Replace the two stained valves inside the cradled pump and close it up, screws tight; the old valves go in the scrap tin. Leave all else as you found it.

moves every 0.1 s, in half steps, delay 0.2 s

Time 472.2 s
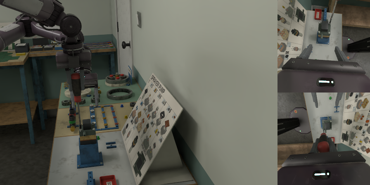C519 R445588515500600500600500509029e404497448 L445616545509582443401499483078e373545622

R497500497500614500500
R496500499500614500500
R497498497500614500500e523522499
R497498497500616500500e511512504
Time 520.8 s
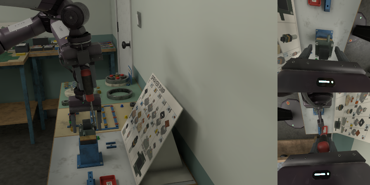C519 R460577485509600504598491518029e404499424 L450630521500600501402500482078e413534580

R507490418510580495500e478508445
R505488418510580495500e479514447
R507488420511580497500e483520448
R509490421511580497500e484522451 L497498501
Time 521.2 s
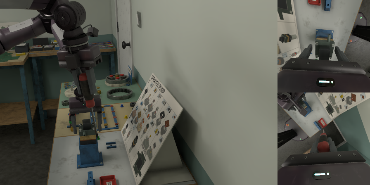C519 R462575468513599504590490457029e400502410 L450630521500600500402500482078e413535580

R507490425512576495500e483522455
R505492432509568497500e484520463
R503492444509556497500e490516474
R501492463505540497500
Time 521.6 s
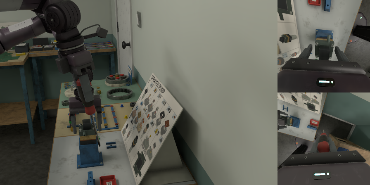C519 R464573450518598504549494413029e395507398 L450630521500600500402500482078e413535580

R499496477503526499500
hold
hold
hold
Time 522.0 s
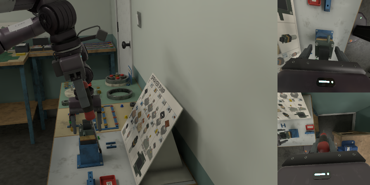C519 R465572440520598502518499402029e392510393 L450630521500600500402500482078e413535580

hold
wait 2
R496498505 L497498503
hold
hold
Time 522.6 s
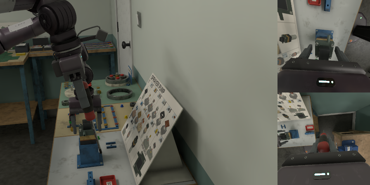C519 R465572440521598502518499402029e392510393 L450630521500600500402500482078e413535580

R497496503
hold
hold
L497500503
L497500503500502500460
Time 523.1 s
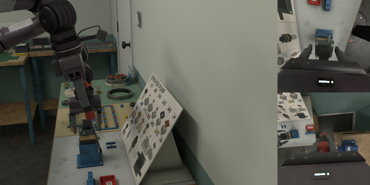C519 R465572441521598502518499402029e392510393 L450630521500600500402500482078e413535580

L495500503498502499460
L495498503498500499460
hold
L497500501
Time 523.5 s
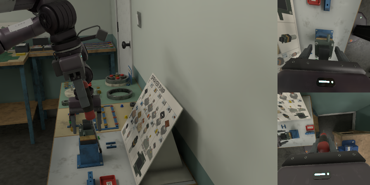C519 R465572441521598502518499402029e392510393 L449630521500600499401500483078e413535581

L497500501500500500460
L497500501500500500490
L497496501500500500490
L497488501500500500490
L497482501
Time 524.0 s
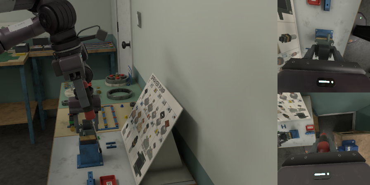C519 R465572441521598502518499402029e392510393 L449630521500600499402500483058e413535581

L497482501
L497488501
L497492501
hold
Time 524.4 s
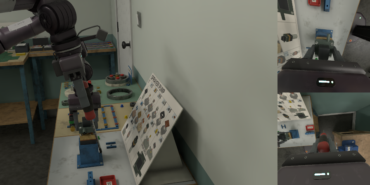C519 R465572441520598502518499402029e392510393 L449628521500600499402500483058e412533582

hold
hold
L497472501e494480494
L497440501e482452490
L497416503e473440491
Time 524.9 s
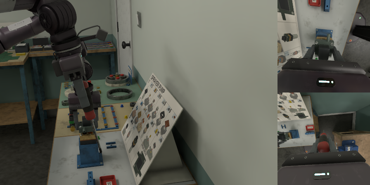C519 R465572441521598502518499402029e392510393 L449627521500600500402500483058e412533582

L489412507e466436493
L468444528e462456519
L444486549e463486549
L434518561e465508564
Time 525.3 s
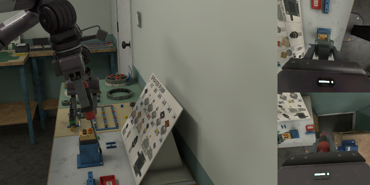C519 R465572441521598502518499402029e392510393 L449611522500600500402500483058e406521581

L432534562
L432540560
L434544556
L443558547
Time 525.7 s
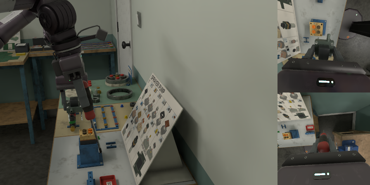C519 R465572441521598502518498402029e392510393 L436613534500600499402500482058e397521594

L457574535
L477588520
L492594506
L498594499
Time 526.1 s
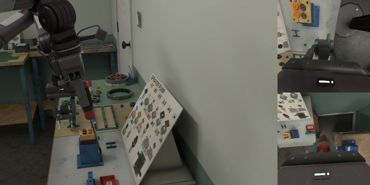C519 R465572441521598502518498402029e392510393 L425624543500600499402500482058e392528605

L498592499
L497580501e524564497
L497564501e517564499
L498548499e514546496
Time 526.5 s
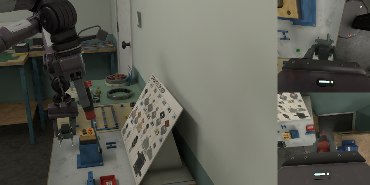C519 R465572441520598502518498402029e392510393 L423647544499600500402499483058e399540604

L498536499
L498520499
L497506501
hold
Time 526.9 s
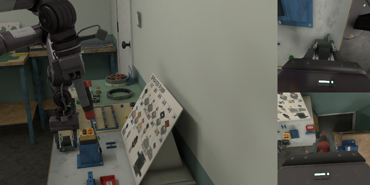C519 R465572441521598502518498402029e392509393 L423659544500600499402500483058e402550604

hold
hold
L497498501
hold
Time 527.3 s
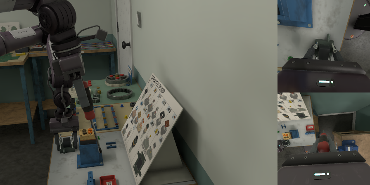C519 R465572441521598502518499402029e393509393 L423660544500600499402500483058e402550604

hold
hold
L498500499500500500517
hold
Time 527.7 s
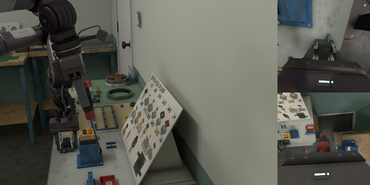C519 R465572441520598502518498402029e393509393 L423660545500600499402500483058e402550604

hold
hold
hold
hold
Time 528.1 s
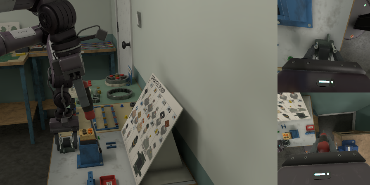C519 R465572441521598502518498402029e393509393 L423660544500600499402500483058e402550603

L497498501
L497478501
L497452501
L500420500
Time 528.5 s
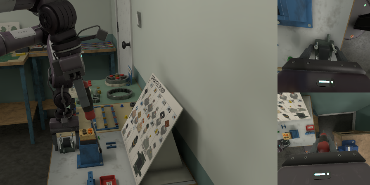C519 R465572441520598502518498402029e393509393 L423660544500600499402500483075e402550603

L501394498500498500460e476446509
L516392482500478500460e493448489
L540408460500450500460e517458468
L560428444499430502500e537460443
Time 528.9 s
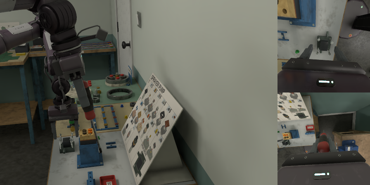C519 R465572441520598502518498402029e392509393 L424647544500600499402500482075e398542606

L570446434499422502460e545460426
L567458435502422501470e543468426
L558464443500430500500e533472431
L539484462500452500500e524486451
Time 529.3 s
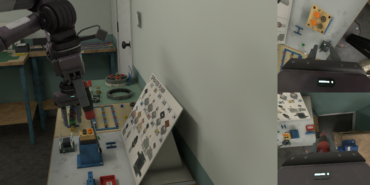C519 R465572441521598502518498402029e393509393 L436628533500600499421499439036e404533596

L516514484500476500500e519508475
L503522497499490497500e511514491
hold
hold
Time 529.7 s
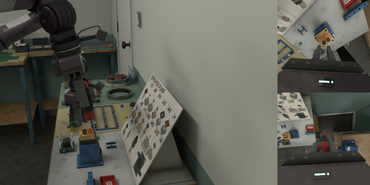C519 R465572440521598502518499402029e392509393 L445625524499600500449500414020e410530585

hold
hold
hold
hold
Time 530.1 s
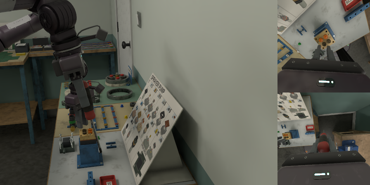C519 R465572441521598502518498402029e392509393 L445626524500600500450500413020e410530585

L497510501
L498520499499500502500
L498522499
L497516501500500500491
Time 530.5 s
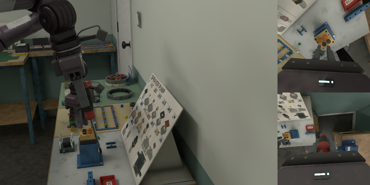C519 R465572441521598502518499402029e392509393 L445627524500600500450500413020e410531585

L497508501
hold
hold
hold
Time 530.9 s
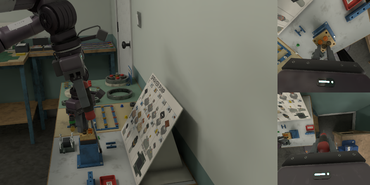C519 R465572441520598502518499402029e392509393 L445631524499600500450499414020e411533584

hold
L497494501
L497472501
L501448498501504498500
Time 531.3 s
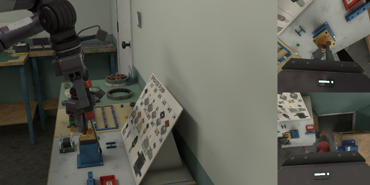C519 R465572441521598502518499402029e392509393 L445631524499600500450499414014e411533584

L510450482500530494500
L521468461501558490500e504472461
L528492446502574488500e512478449
L532510441500582485500e515490446
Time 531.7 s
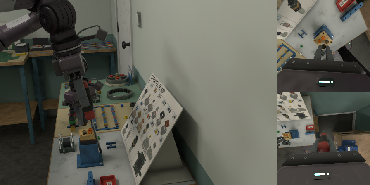C519 R465572441521598502518498402029e392509393 L447622521503600499437501422014e410529583

L532518439500586485500e517496449
L530520440503586484500e515500448
L530518438504586482500e513500445
L530518438506586483500e511500445
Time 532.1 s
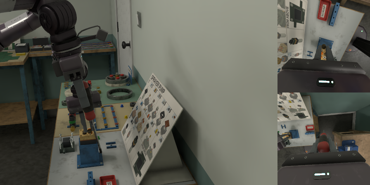C519 R465572441520598502518499402029e392509393 L455624508512599496404510474014e413525572

L532516439508584482500e509498440
L532518441509584480500e506500441
L532516441511584478500
L530516440514582477500
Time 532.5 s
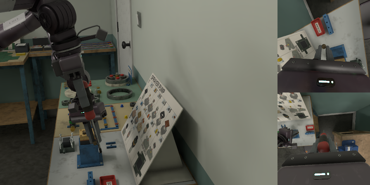C519 R465572441521598502518498402029e392509393 L462629494520598491410522538014e415525560

L530522440514582477500e508524448
L530532440512580476500e519550466
L524554451511568480500e527574481
L517570466509550486500e527586488
